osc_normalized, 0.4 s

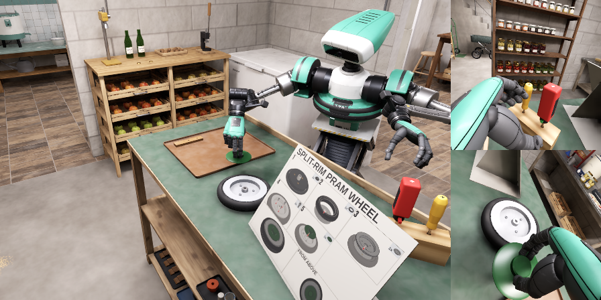R 635 -222 920, -1 1 -100, 90 43 0, 33, tips 15 21 125, 24 69 126, 6 69 125, -10 43 56, -22 41 51. L 575 312 1043, 77 -6 -63, -28 -92 -26, 68, tips 15 -5 125, 21 -88 126, 4 -88 125, -13 -89 122, -27 -87 110. Base. Camera 1551 348 1523, -72 -50 -48, -57 82 0

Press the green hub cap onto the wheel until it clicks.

[0.434, 0.385, 0.006, 0.008, 0.004, -0.131, 0.63, 0.000, 0.000, 0.000, 0.000, 0.000, 0.000, 0.000, 0.000, 0.000, 0.000, 0.000, 0.000, 0.000, 0.000, 0.000, 0.000, 0.000, 0.000, 0.000, 0.000, 0.000, -0.41, 0.000, 0.000, 0.000, 0.000, 0.000, 0.000, 0.000, 0.000, 0.000, 0.000, 0.000, 0.000, 0.000, 0.000, 0.000, 0.000, 0.000, 0.000]
